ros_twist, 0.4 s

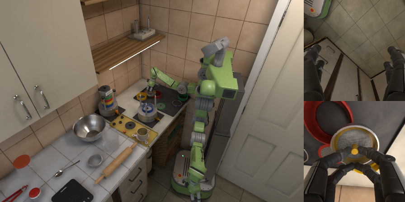R 585 -304 87, 21 -3 -98, 15 99 0, 9, tips 18 -12 147, 18 13 147, -18 6 144, -18 -6 144. L 77 637 100, 0 0 -100, -45 89 0, 126, tips 18 74 147, 18 -74 147, -18 -74 147, -18 74 147. Base. Camera 173 1183 1221, 20 -75 -63, -97 -25 0

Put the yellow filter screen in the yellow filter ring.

right_twist: {linear: {x: 0.158, y: -0.008, z: -0.018}, angular: {x: -0.02, y: -0.01, z: -0.42}}
right_gripper: {position: 0.000}
right_thumb: {thumb_x: 0.000, thumb_y: 0.000, thumb_z: 0.000}
right_index: {index_x: 0.000, index_y: 0.000, index_z: 0.000}
right_middle: {middle_x: 0.000, middle_y: 0.000, middle_z: 0.000}
right_ring: {ring_x: 0.000, ring_y: 0.000, ring_z: 0.000}
left_twist: {linear: {x: 0.001, y: 0.000, z: 0.000}, angular: {x: 0.00, y: 0.00, z: 0.00}}
left_gripper: {position: 0.126}
left_thumb: {thumb_x: 0.000, thumb_y: 0.000, thumb_z: 0.000}
left_index: {index_x: 0.000, index_y: 0.000, index_z: 0.000}
left_middle: {middle_x: 0.000, middle_y: 0.000, middle_z: 0.000}
left_ring: {ring_x: 0.000, ring_y: 0.000, ring_z: 0.000}
cmd_vel: {linear: {x: 0.000, y: 0.000}, angular: {z: 0.000}}
